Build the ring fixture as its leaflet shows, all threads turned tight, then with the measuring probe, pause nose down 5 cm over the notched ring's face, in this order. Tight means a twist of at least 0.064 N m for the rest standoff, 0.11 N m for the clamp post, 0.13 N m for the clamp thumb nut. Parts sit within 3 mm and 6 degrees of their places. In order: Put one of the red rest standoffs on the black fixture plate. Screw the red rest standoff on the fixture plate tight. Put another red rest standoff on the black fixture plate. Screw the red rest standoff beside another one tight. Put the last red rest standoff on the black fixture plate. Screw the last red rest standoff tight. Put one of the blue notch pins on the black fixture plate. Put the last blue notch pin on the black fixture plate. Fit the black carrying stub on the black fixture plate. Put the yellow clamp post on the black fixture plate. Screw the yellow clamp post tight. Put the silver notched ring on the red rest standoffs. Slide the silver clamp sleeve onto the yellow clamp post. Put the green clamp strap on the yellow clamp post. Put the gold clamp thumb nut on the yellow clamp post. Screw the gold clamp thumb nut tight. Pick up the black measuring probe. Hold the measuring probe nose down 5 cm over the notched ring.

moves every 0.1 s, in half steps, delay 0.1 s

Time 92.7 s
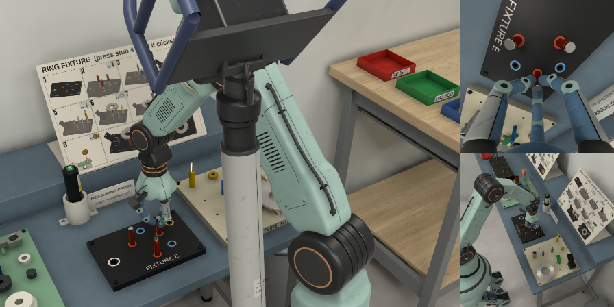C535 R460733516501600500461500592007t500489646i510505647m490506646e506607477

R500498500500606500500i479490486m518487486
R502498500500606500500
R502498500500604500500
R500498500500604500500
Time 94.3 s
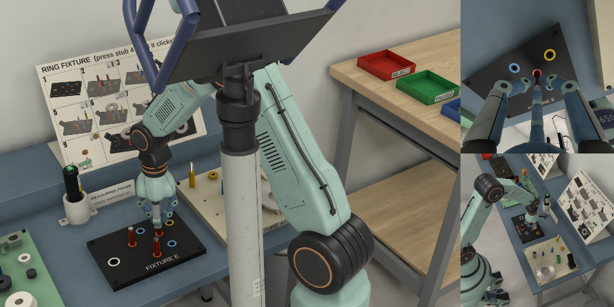C535 R460733516501600500589500455007t500489647i510505646m490506646e506607477

R500498500500484500500t500501500i500500501m501500500
R500498498500464500500t500498500i502501500m498501500
R500500498500442500500t500496500i504502500m497502500
R500500500500414500500t500493499i506503499m495503499
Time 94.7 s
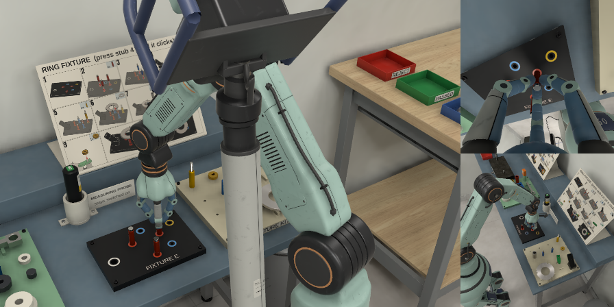C535 R460733516501600500596500474011t500486647i512507647m488507647e506607477

R500500500500394500500t500493499
R500500500500388500500t500496500
R500500500500388500500t500499500i501501500
R500500500500386500500t500501500
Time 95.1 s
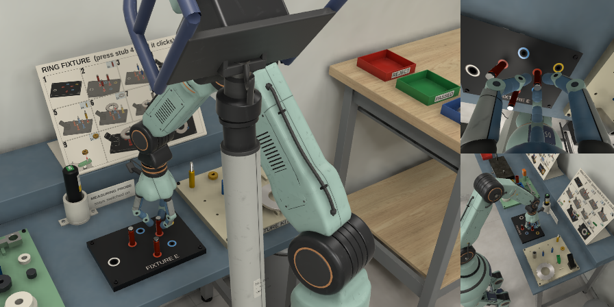C535 R460733516501600500587499550023t500480646i517509647m484509646e506607477

R502500500500386500500t500501500
R502500500500384500500
R500500500498386500500
R498500500498386500500
